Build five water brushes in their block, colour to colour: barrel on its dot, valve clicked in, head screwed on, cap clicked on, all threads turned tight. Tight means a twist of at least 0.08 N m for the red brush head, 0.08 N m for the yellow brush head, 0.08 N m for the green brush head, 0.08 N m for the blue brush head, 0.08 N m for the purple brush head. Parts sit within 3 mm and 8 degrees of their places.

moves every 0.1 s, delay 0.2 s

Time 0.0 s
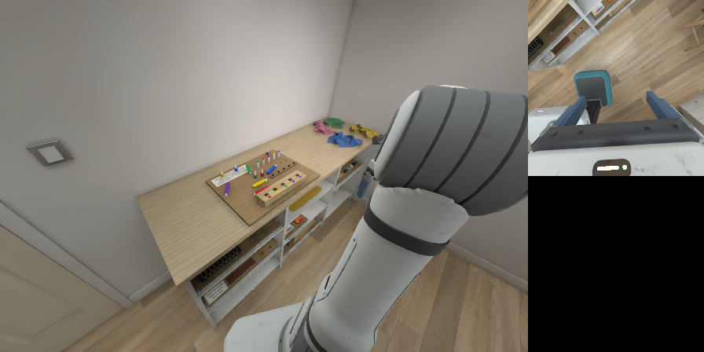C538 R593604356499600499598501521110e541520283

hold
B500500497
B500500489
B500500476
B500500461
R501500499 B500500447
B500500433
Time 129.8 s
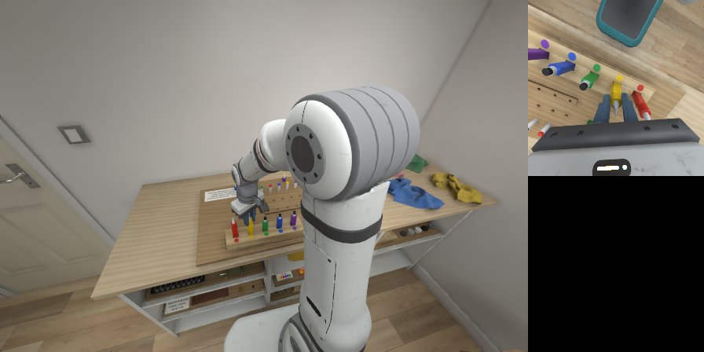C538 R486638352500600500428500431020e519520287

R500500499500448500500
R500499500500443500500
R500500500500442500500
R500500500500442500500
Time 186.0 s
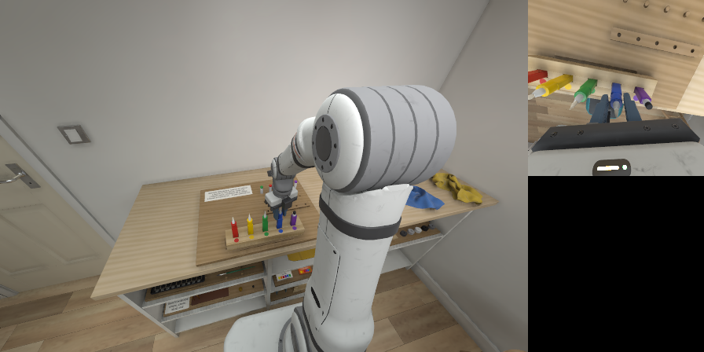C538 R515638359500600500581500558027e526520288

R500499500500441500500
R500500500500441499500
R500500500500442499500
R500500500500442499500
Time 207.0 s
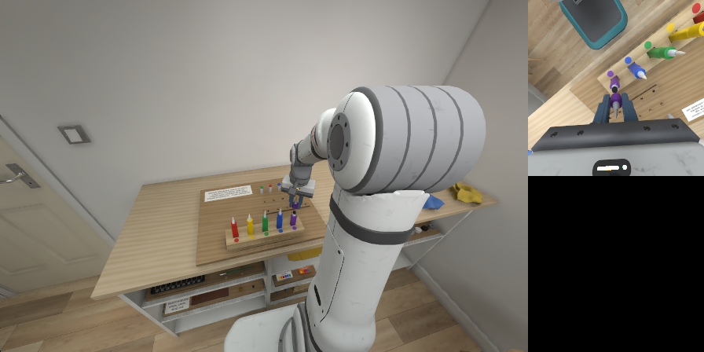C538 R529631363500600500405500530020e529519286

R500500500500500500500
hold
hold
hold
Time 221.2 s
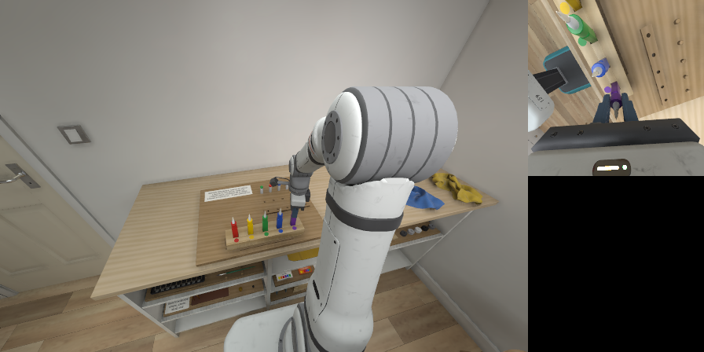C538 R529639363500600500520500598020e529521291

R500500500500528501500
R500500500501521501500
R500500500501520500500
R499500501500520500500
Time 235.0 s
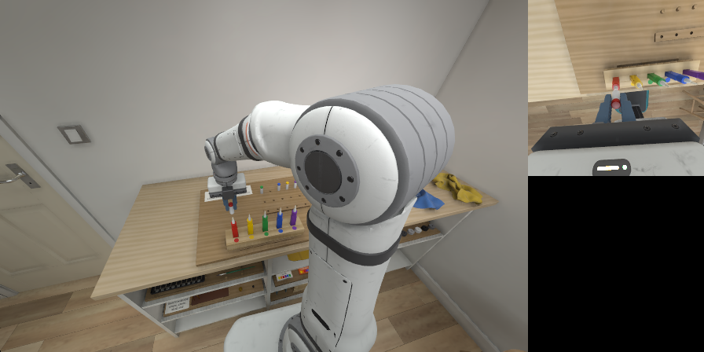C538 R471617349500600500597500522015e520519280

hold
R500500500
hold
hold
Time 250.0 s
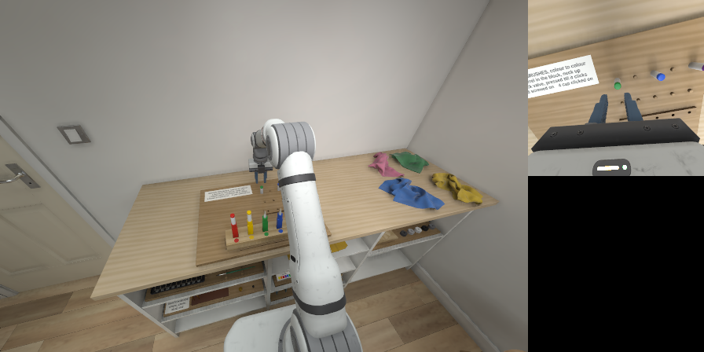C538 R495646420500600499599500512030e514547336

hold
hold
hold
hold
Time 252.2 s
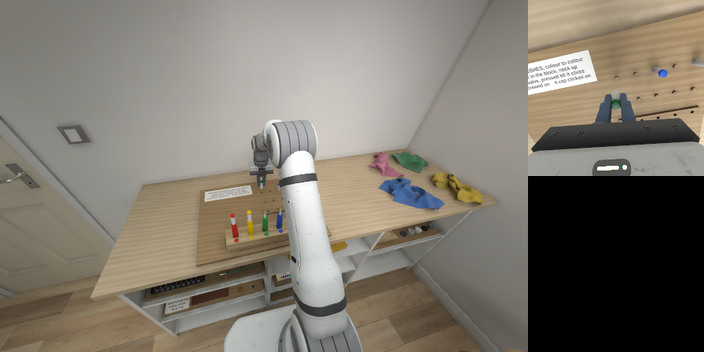C538 R496645414500600501599500513015e514546335

R501465454499497500500
R502468451500497500500
R503471450499497500500
R504475448499498500500
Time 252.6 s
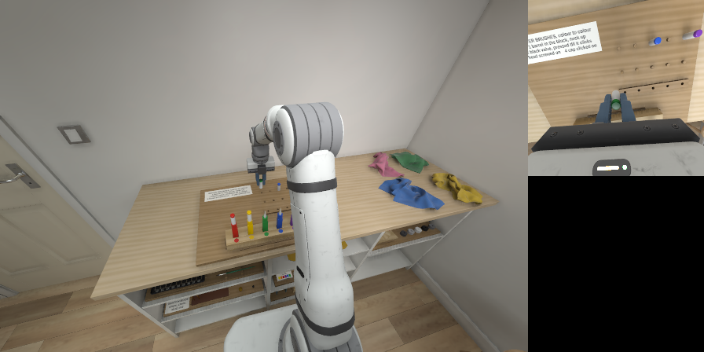C538 R496630398500600500599500516015e517531316

R505478448499498500500
R506482449499497500500
R506488452499497500500
R506496459
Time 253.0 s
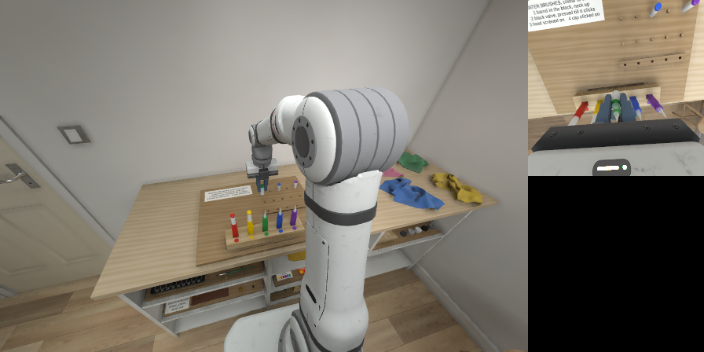C538 R498618373500600500598500521015e522522294

R505502467500498500500
R503506480
R502508490
R501507497
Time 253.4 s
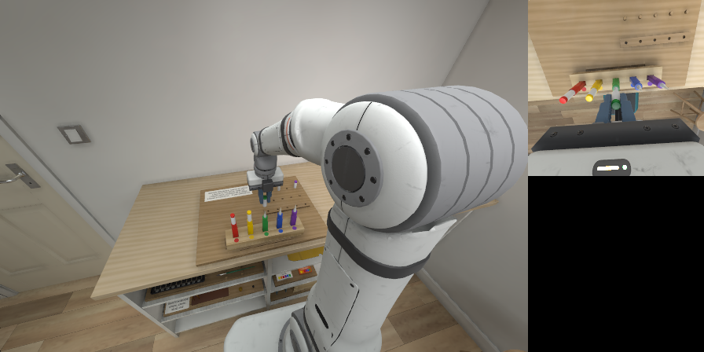C538 R500616358500600501597500524015e526518277

hold
hold
R500500500
hold
hold
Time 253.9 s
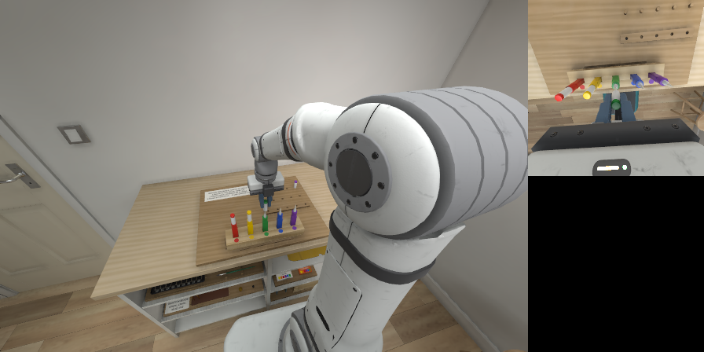C538 R501619355500600500597500524015e527518276

hold
R500503501
R499506501
R499509501
R500512500
R501513500
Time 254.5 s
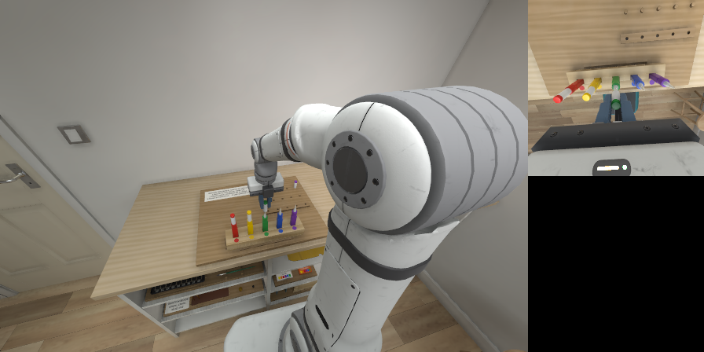C538 R500620355500600500597500524015e526518277

R500513500
R500513500
R500513500
R500511500
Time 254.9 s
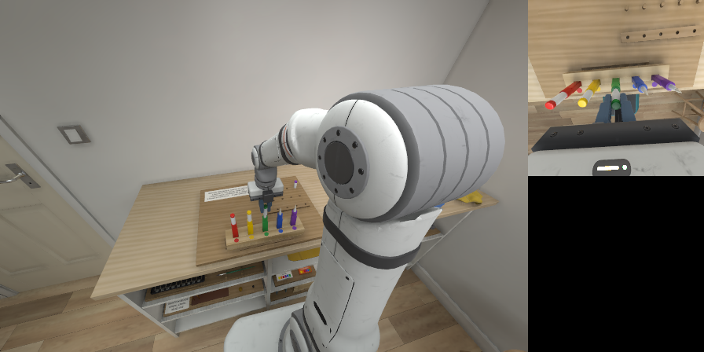C538 R500626355500600500597500524015e525518279

R500509500
R500509500
R500511500
R500512500
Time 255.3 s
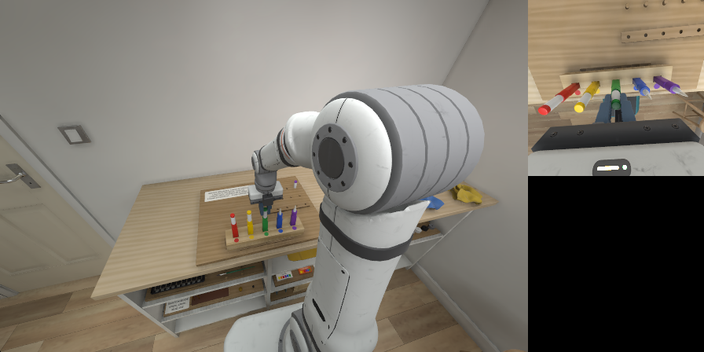C538 R500630356500600501597500524015e525519282

R500512499
R500511499
hold
R500506499
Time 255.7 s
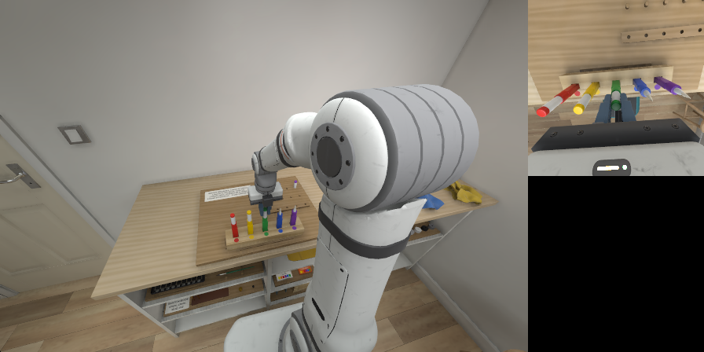C538 R500631356500600501597500524015e524519283

R500503499
R500501499
R501499500
hold
hold
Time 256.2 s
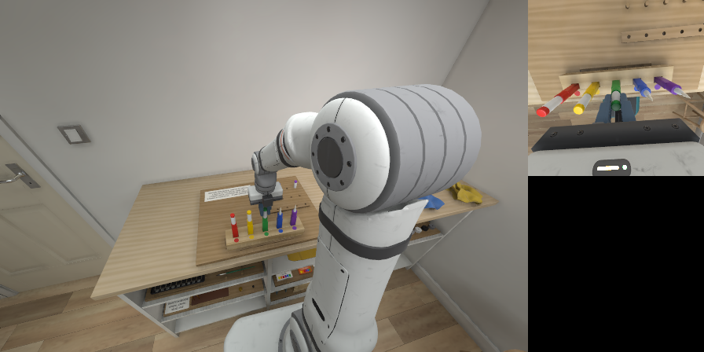C538 R500630356500600501597500524015e525519282

hold
R500500499499500500512
hold
hold
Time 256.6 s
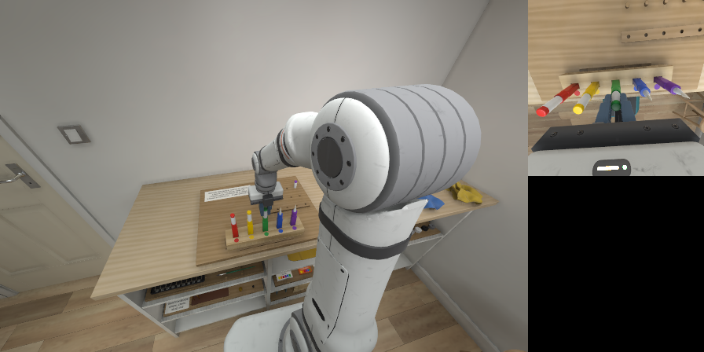C538 R500630356500600500597500524015e525519282

hold
R500494500500500500503
R500486501
R500479510
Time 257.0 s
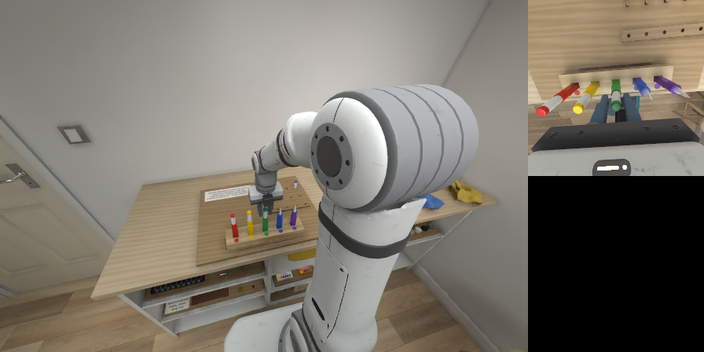C538 R501630355500600499597500524030e524519282

R501478528500501500500
R502485544500502500500
R504495553500503500500
R507504556500503500500
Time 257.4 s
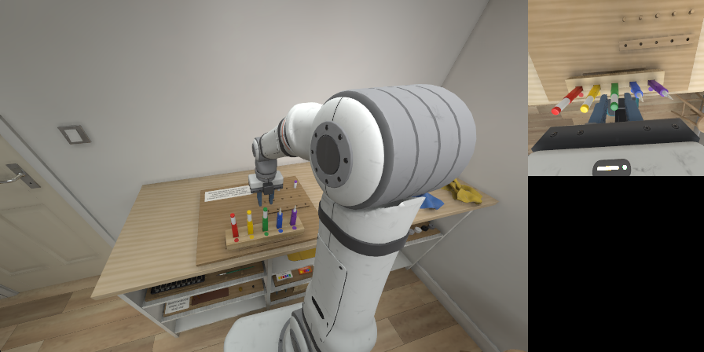C538 R501622364500600500597500523030e525519283

R509510557500503500500
R511514556501503499500
R513517554501503499500
R516519552501503500500
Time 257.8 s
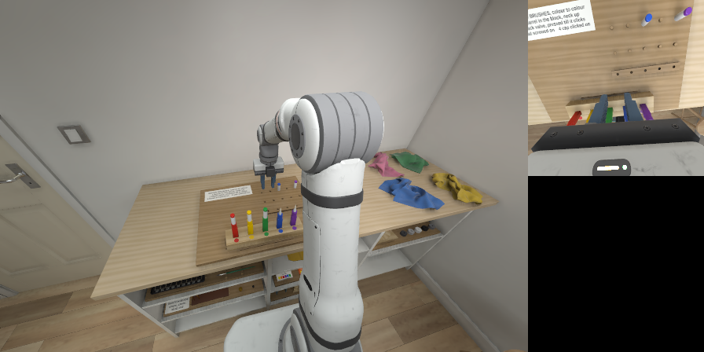C538 R504624388500600499598501519030e522525303

R519522551501503500500
R520525548501502500500
R520529544501502500500
R519531537501503500500
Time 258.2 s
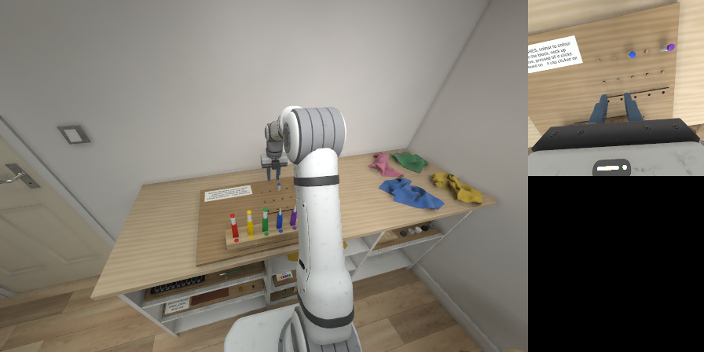C538 R511633410500600499599500514030e522535323

R516531528
R511526518
R505520509
R502513503
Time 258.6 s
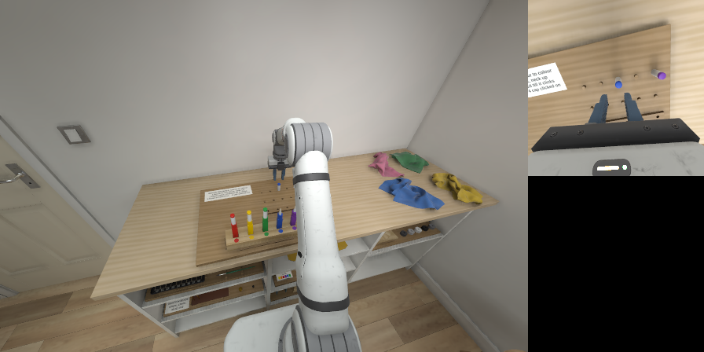C538 R518646425500600500599500512030e524548338

R501506500500501500500
hold
hold
hold
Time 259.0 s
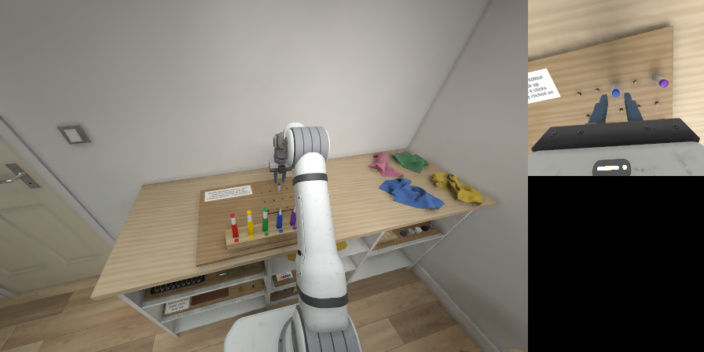C538 R519651426500600500599500511030e525552342

hold
R500509500
R500518501
R500523501
R500521500500500500470
R500513500
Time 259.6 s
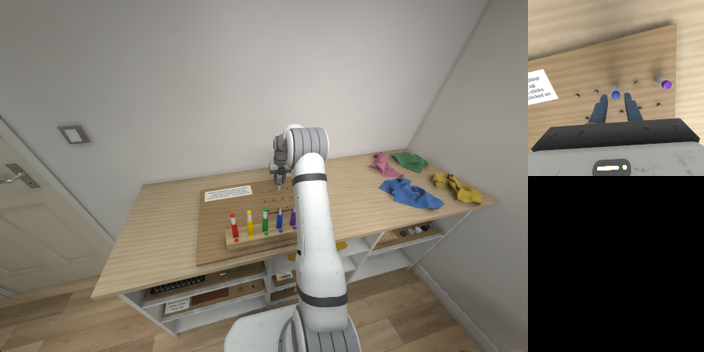C538 R519654426500600500599500511030e525553343

R500505500
R500501500
hold
hold
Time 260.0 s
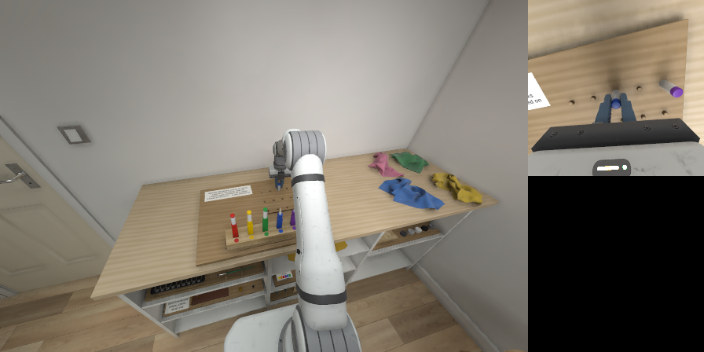C538 R519660427500600500599500511016e524556345

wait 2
R500490499
R499478497
R498465488500499500500
R496457478500498500500
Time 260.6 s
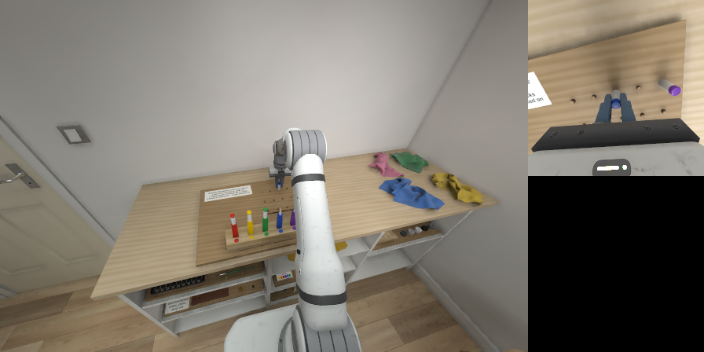C538 R519658426500600500599500511015e525555345

R494454467500498500500
R494457460500497500500
R494462456500497500500
R495465453499497500500
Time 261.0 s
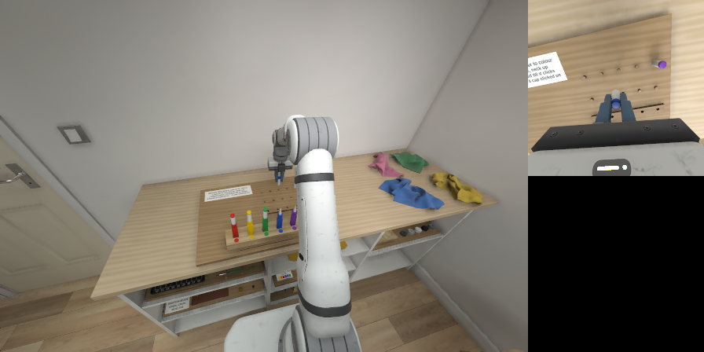C538 R518642418500600500599500513015e524543333

R495468450499497500500
R496471448499497500500
R497475446499497500500
R499478446499497500500
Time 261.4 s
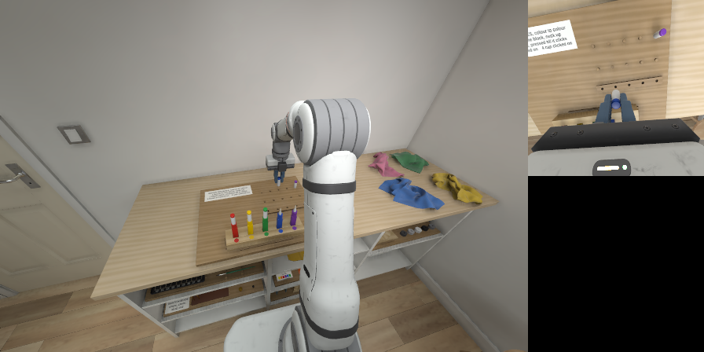C538 R515625395500600501598500518015e525529313

R500483447
R500489450500498500500
R500496457500498500500
R501502465499498500500
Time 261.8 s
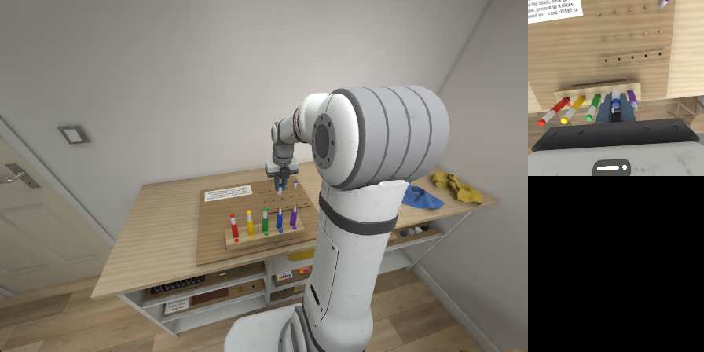C538 R515616372500600501598500521015e526520290

R501507479
R500510490
R500507497
R500503499
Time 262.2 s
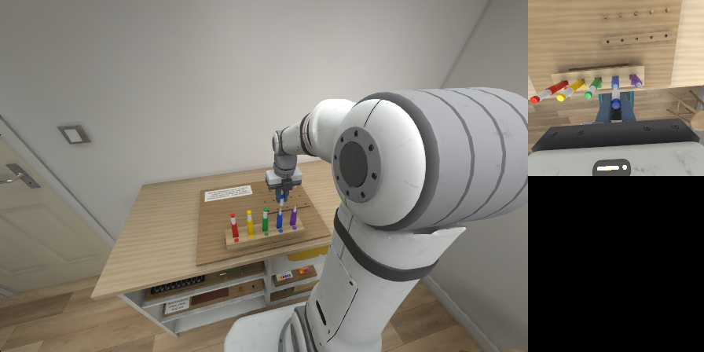C538 R515618359500600500597500524015e528518276

hold
hold
hold
hold
hold
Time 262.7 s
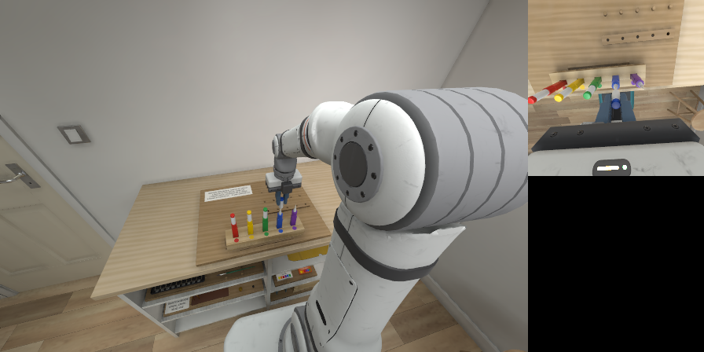C538 R515619359500600500597500524015e528518276

R500502501
R499505501
R499509501
R500512500
R500513500
R500513500
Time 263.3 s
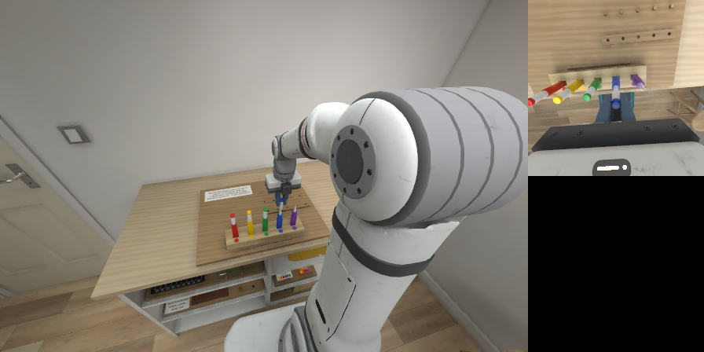C538 R515621359500600500597500524015e528518278

R500513500
R500513500
R500511500
R500509500
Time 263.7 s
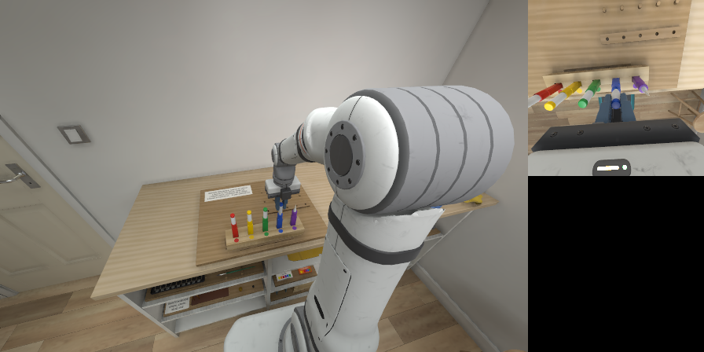C538 R515626359500600500597500524015e527519281

R500509500
R500511500
R500513500
R500512499
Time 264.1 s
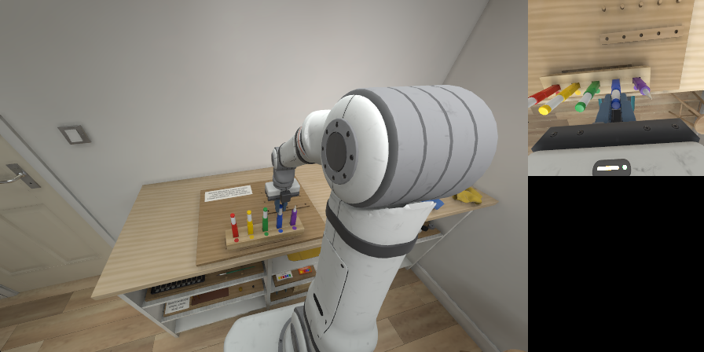C538 R515629360500600501597500524015e527519283

R500511499
hold
R500506500
R500502499
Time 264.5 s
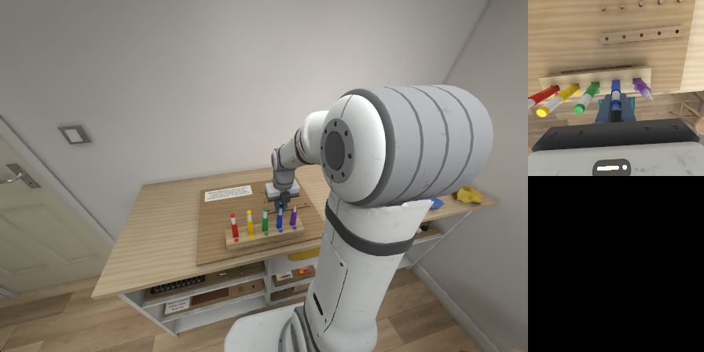C538 R515630360500600501597500523015e527519283

R500500499
R500499499
hold
hold
hold
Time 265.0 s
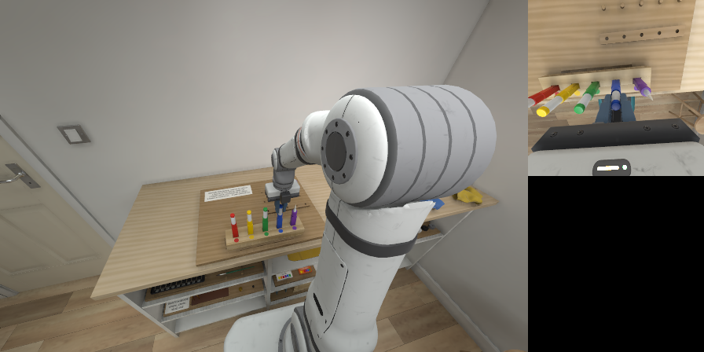C538 R515630359500600500597500524015e527519282

R500499500500499500512
hold
R500500500499500500500
R500500500
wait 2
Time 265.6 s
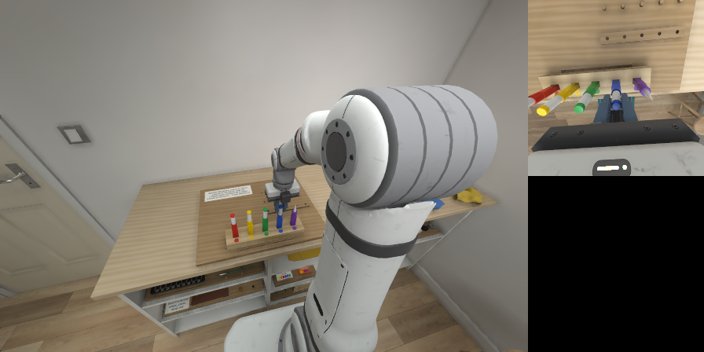C538 R515630359500600501597500524019e527519283

R501498500500500500503
R501490500
R501481504
R503477521500501500500
